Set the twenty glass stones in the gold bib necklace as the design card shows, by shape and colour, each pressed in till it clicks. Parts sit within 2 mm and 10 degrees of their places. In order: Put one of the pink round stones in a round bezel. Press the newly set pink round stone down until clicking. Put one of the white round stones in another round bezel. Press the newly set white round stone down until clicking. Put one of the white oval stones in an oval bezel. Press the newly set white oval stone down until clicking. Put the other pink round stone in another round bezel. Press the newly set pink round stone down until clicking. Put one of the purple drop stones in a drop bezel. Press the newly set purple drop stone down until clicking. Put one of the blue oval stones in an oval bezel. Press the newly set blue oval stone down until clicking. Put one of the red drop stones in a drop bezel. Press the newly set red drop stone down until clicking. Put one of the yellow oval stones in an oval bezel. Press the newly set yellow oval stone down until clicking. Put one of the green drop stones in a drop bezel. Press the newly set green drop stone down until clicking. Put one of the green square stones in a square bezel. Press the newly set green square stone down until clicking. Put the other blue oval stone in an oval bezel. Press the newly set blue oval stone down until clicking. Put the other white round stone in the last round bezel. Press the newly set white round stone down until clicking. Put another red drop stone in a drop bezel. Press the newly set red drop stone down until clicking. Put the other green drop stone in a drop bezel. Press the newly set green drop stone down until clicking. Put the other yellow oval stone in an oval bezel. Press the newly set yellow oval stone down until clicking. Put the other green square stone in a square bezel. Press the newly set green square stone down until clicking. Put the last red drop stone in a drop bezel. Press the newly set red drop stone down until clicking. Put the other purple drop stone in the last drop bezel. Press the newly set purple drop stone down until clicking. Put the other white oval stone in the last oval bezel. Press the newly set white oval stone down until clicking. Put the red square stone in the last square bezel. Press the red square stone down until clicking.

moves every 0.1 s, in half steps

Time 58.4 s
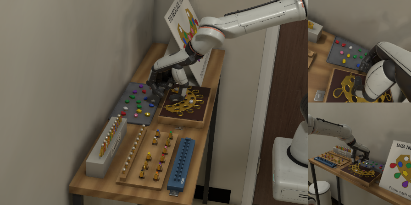C528 R517699632501600500414501552008t524545656i525587657m509561605r486557593l470556584e651610621

R402518460501520502500
R404530461501520502500t500501499
R420538467499518503500
R441536476500514504500
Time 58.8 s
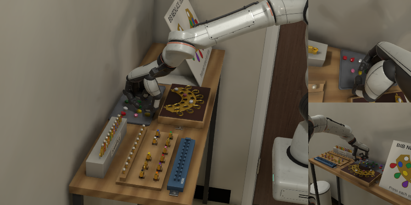C528 R498706625502600500423501564006t524547655i525587657m509561605r486557593l470556584e626612619

R470528489
R490518496499502503500
R500508500
hold
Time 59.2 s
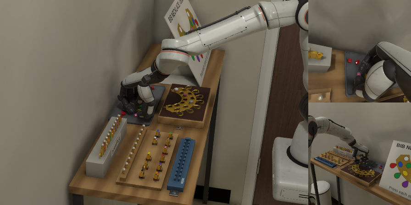C528 R495709623501600500424501565006t524547654i525587657m509561605r486557593l470556584e620614618

R503498503
hold
hold
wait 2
R503496501
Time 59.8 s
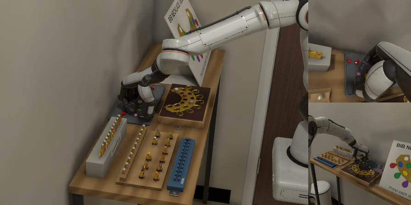C528 R495709623500600500424501565006t524547654i525587657m509561605r486557593l470556584e621613618

hold
hold
hold
R501504502t500504500i501495500
R501510502
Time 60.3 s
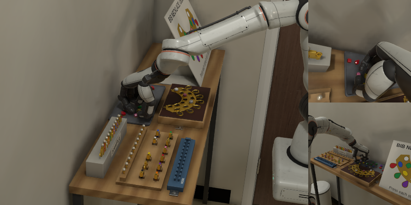C528 R495710624501600500424501565003t524548655i525585657m509561605r486557593l470556584e621613618

Rt500504500i501495500
Rt500503500i500495500
Rt500503500i500495500
Rt500498500i500499500
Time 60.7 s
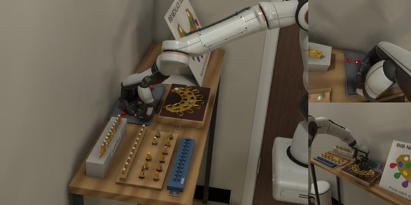C528 R495710624500600500424500565000t524551655i526581658m509561605r486557593l470556584e620614618

Rt500501499i500498498m500500499r500500499l500500499
R503500501m500500496r500500496l500500496
Rt501504498i501496498m500499495l501500496
Rm500500495r500500496l501501496
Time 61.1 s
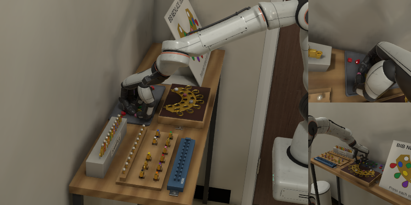C528 R495710624500600500424500565000t524551654i526580656m509561601r486557590l470556581e620614618

R503498501m500500495r500500496l501501497
R503490501t500502499i500497499m500500496r500500496l500501497
R508478503t500502500i500498500m500501497r500501497
R526464511i500498499r499502498
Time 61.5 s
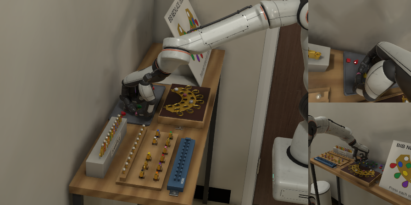C528 R496707624500600500424500565000t525551654i526579657m509562596r486557586l470557577e622613618

R549456519
R574454528t500503499r500501500
R594460535
R602474539
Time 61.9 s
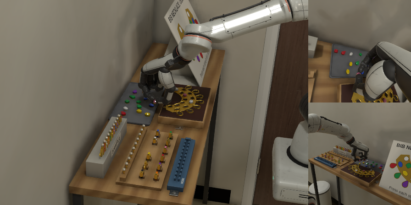C528 R513699630499600500424500565000t524551655i526580657m509562596r486559585l469557577e639610621

R599488538
R591496534501500497500
R581500530i500497499
R554506521t500504499r499500499
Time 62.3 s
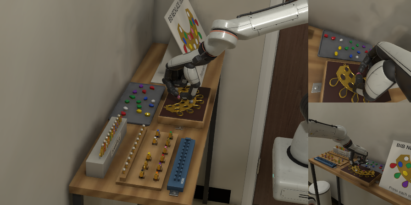C528 R532698637499600500424499565000t524551655i526579657m509562596r486559585l469557577e660610622

R526514511m500500499l501500499
R510516504
R503512503t500502499
R501508502m500500501
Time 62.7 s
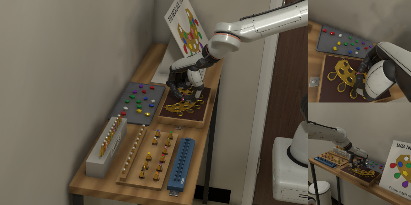C528 R534701638500600500424500565000t524551655i526580657m509562595r486558585l470557577e663611622

R500502500r500500501l500500501
Rt500503498
hold
hold
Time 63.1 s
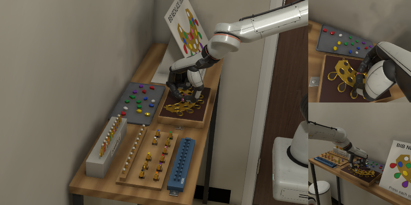C528 R534701638500600500424500565000t524551655i526580657m510562596r486558585l469557577e662611622

hold
R500500500
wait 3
R498502501
R498504501
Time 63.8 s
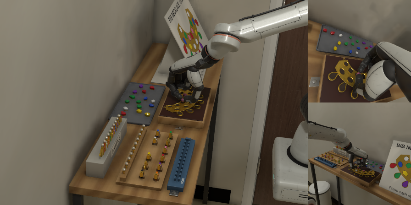C528 R534702638500600500424500565000t524551655i526580657m510562596r486558586l469557577e662611622

R498506501
R500506500
hold
R501502502
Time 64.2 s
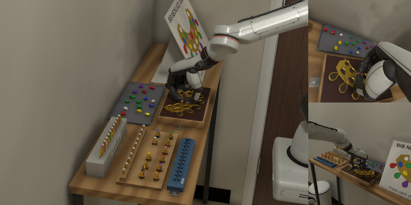C528 R533703638500600500424500565000t524551655i526580657m510562596r486558586l469557577e661611622

hold
hold
Rt500502499i500498499
Rt500501500i500499500
Rt500499500i500501500
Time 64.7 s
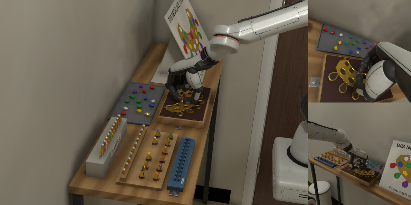C528 R533703638500600500424500565000t524551655i526580657m510562596r486558586l469557577e661611622

Rt500498500i500502500
Rt500497500i500503500
Rt500497500i499503500
Rt500496500i499506500m500500502r500500502l500500501
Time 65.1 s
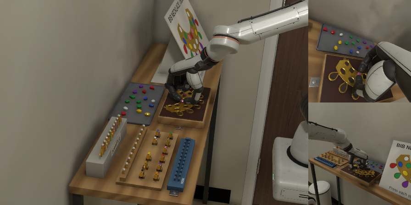C528 R533703638500600500424500565003t524548655i525583657m510562596r486558586l469557578e661611622

Rt500498500i499504500m500500503r500500503l501498503
Rr500501504l501498504
Rm499500503r500500503l501498504
Rm499500503r500500503l501500503
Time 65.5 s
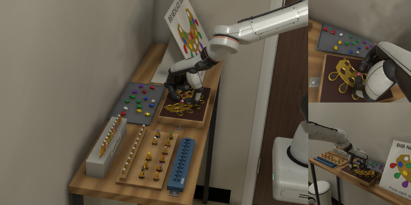C528 R533703638500600500424500565006t524546655i525587657m509562600r486558590l469555582e661611622

R500492500m500500503r500500503l501500502
R501484502m500500503r500500503l500501502
R498484505504500505500m500500503r500499502
R493490509508500510500m500500503l500500501
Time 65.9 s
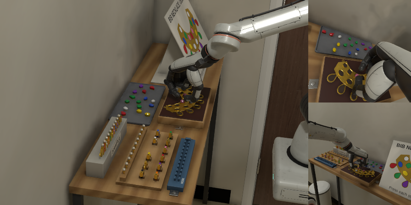C528 R533700639498600502424497565006t524546655i525587657m509562603r486558593l469556584e662611622

R489496511512500513500m500500503r500499501
R489500509509500511500
R493508505506500509500
R499512503
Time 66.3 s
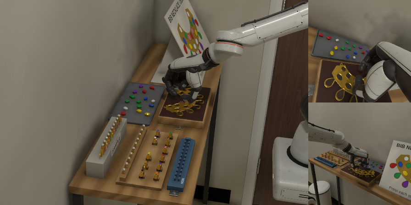C528 R530701640491599508425488565006t524547654i525587657m509561605r486557594l469555585e663611622

R503516501
R503522501t501500501
R501524502t501499502
R501524504
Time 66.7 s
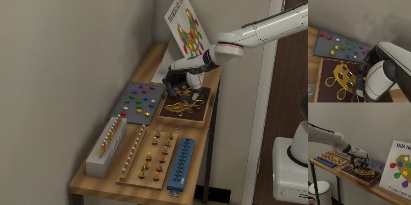C528 R530702640490599508425488565003t524549651i525587657m509561605r486557594l469555585e663611622

Rt501497504
Rt501496505
Rt501495506
Rt501494507
R500518504t501492508i500501499
R500506504t501491508
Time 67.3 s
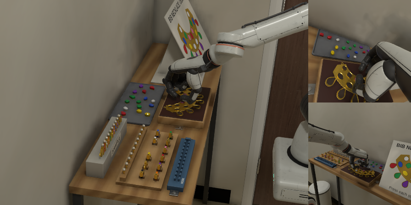C528 R530702640490599507425488565003t524550652i525587657m509561605r486557594l469555585e663611622

R500496504501502497500t501490508
R489492511490504491500t501490506
R472490522480508487500
R447488541479516496500
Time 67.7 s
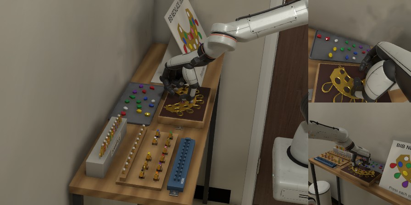C528 R528700642497600500426498568013t525540659i525588656m509562606r486557594l469555585e657610621

R428486553484524509500t499503497
R417494561486528519500t499506495
R416504564487530520500
R412518566487530522500
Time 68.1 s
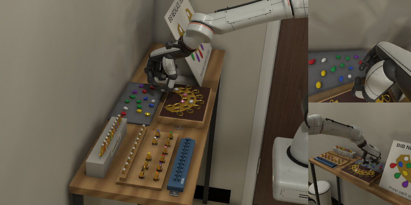C528 R510699654487598488441502581009t524544655i525588656m509562606r486557594l469555585e641610622

R413528563490530523500
R430536552493526520500
R448536538496520517500
R470528523498512512500
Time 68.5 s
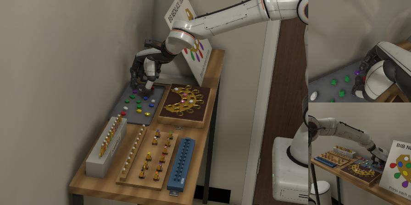C528 R493706666472595485457502590009t524545655i525588656m509562606r486557594l469555585e625612626

R489516509
R501506502
hold
hold
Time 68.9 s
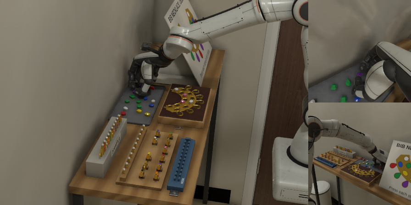C528 R492709667470594486459500591009t524545655i525588656m509562606r486557594l469555585e623613627

hold
hold
hold
R501504502t500503500i501495501
R501508502
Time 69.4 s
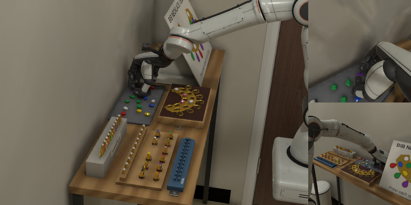C528 R491709667469594486459500591008t524545655i525587657m509562606r486557594l469555585e623613627

R501508502t500503500i500495500
Rt500503500i500494500
Rt500504500i500494500
Ri501494500
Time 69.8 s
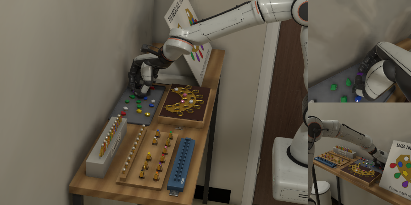C528 R491710667469594486459500591001t524549655i526581658m509562605r486557594l469555585e622613627

Rt500501499i500498498m500500499r500500499l501500499
Rt501502498i501497497m500500496r500500496l501501497
Rt500502498m500499495l501501496
Rt500505498i501496498m500500495r500500496
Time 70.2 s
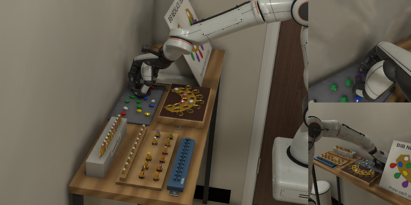C528 R491710667469594486459500591001t525548655i526580657m509561602r486557591l470556582e623613627

R502498499t500504499i500497499m500500495r500500496l500501496
Rr500501496
Rm500501497
Rm500501499
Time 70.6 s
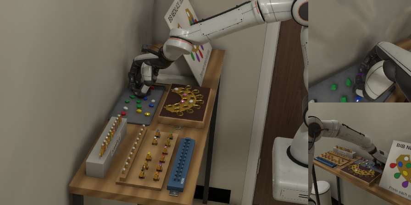C528 R491710667469594486459500591001t524549655i526580657m509562597r486558586l470557578e623613627

R503494501
R504484499
R512466493501490502500
R528450484500476500500
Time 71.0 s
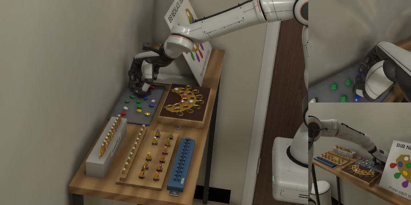C528 R492707666470594485456500590001t524549655i526580657m509562596r486558586l470557578e625612626

R540446477500468500500
R543454474498464501500
R545464473497462499500
R545464473499460498500
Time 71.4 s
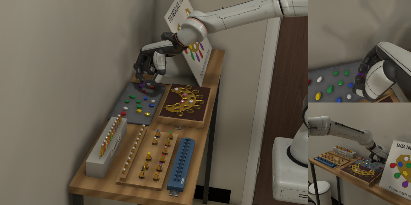C528 R501697660474594478434500575001t524549655i526580657m509562596r486558586l470557578e638610624

R545466471499460498500t501504498i501496498m500500499r499501499
R546468471497460499500r499501498l500500499
R546472471497460499500m500500498
R545472471497460499500t500504498l501500498
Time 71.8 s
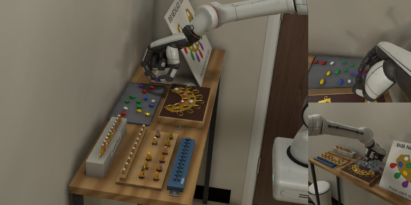C528 R512691653482594472415500553001t525549655i526580657m509563595r485559585l469557577e647609621

R546474469497458499500
R552480464497452499500
R560490461497448499500
R563492458495444498500
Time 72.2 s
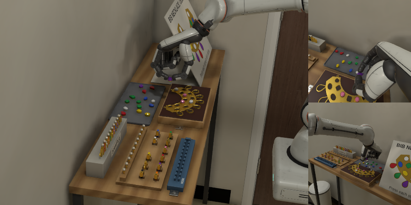C528 R523687645493595468402499520001t525549655i526580657m509563594r485559584l470557576e652610619

R569508451495438498500
R575528446497430497500
R574544449497432497500
R561554458497446497500
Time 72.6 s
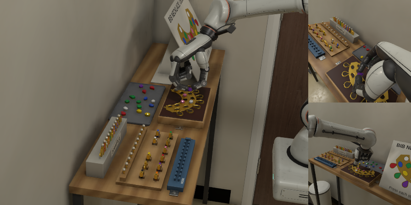C528 R540692634508595469404499471001t525549655i526580657m509563594r485559584l470557576e652610619

R539552474496464495500
R520540485496482495500
R509524494
R504510499
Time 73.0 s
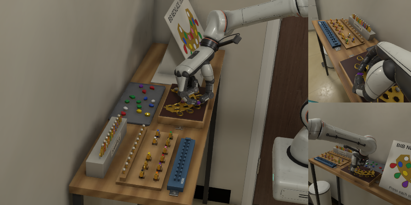C528 R545701630515594470410500456001t525549655i526580657m509563594r485559584l470557576e649609620

Rt500503499
Rm500500501r500500501l500500501
hold
R500500500500498500500m500500502
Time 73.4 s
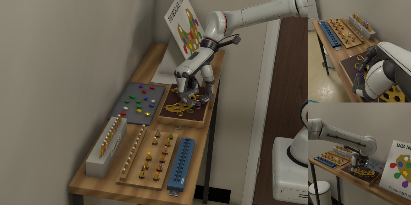C528 R545701630515594469410500456001t524549655i526580657m509562595r486558585l469557577e648609621

R499504503500494500500
R499506503500494500500
R500506500
R502504499
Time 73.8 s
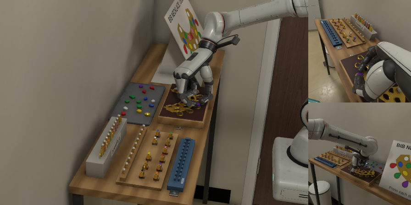C528 R545702630516594470412500453001t524549655i526580657m509562596r486558585l469557577e646609622

R501504502
R501502502
hold
hold
Rt500502499i500498499
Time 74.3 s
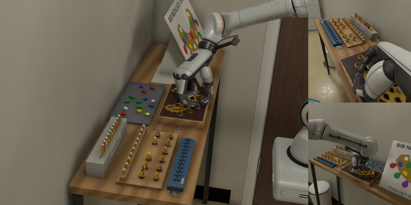C528 R545703630516594470412500453001t524549655i526580657m509562596r486558585l469557577e646609622

Rt500499500i500499500
Ri500501500
Rt500498500i500502500
Rt500497500i500503500
Rt500496500i500504500
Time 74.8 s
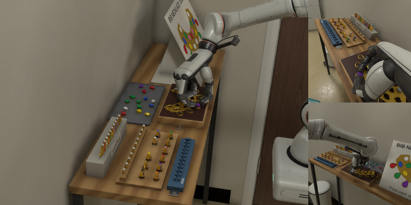C528 R545703630516594470412500453004t524547655i526582657m509563596r486558585l469557577e646609622

Rt500499500i499505500m500500503r500500503l500500502
Rt500501500m500499506l500500504
Rm499499507
Rm499500503r500500503
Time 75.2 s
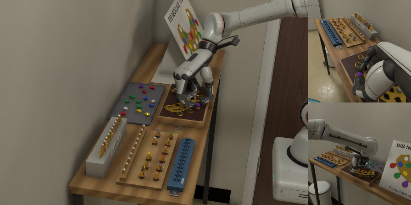C528 R545703630516594470412500453007t524546655i525587657m509561602r486558588l469557580e646609622

R500496500m499500503r500500503l501500502
R502488499i500499499r500500503
R499482498507500508500r500500503l501500502
R493482494520502522500l501499501
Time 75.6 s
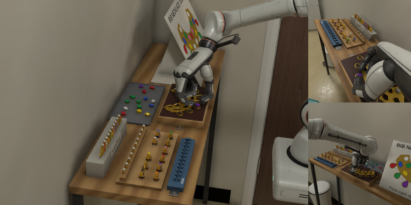C528 R545701630514595472412499453006t524546655i525587657m508561604r486558591l469557583e648609621

R489488489531502533500m500501501r500499502l501499501
R489496489534502536500l501499501
R493502492525502529500r500499501
R499508496513502516500
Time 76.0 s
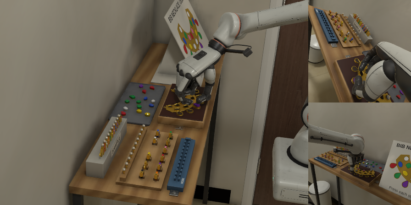C528 R541700629492599493412489454006t524546655i525587657m509562605r486557593l470556584e664611614

R500514500
R500518500
R500522500
R500522500
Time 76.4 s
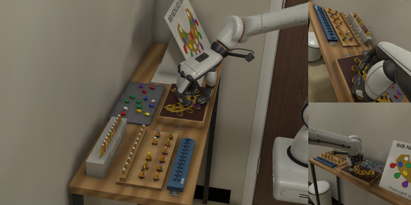C528 R541701629489599495412488454005t525548652i525587657m509562605r486557594l470556584e665612614

R500522500
Rt500497504
hold
Rt500495505
Rt500495506
R499512498t500494507
